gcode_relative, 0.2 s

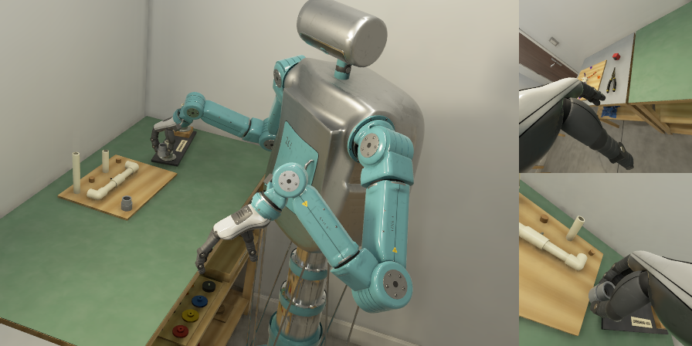R 325 -545 94, 0 0 -100, 60 -80 0, 27, tips 15 25 124, 21 69 125, 4 67 125. L 393 276 265, 0 0 -100, -100 0 0, 96, tips 15 12 123, 21 -106 124, 4 -106 125. Base. Camera 771 1123 988, -39 -79 -48, -92 37 13

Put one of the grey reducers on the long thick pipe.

T1 G91 G1 X-20.9 Y-37.8 Z12.8 A0.0 B0.5 C-1.1 S12.4
T1 M100 (thumb) 0.1 1.9 -0.9
T1 M100 (index) 0.4 -1.4 -0.4
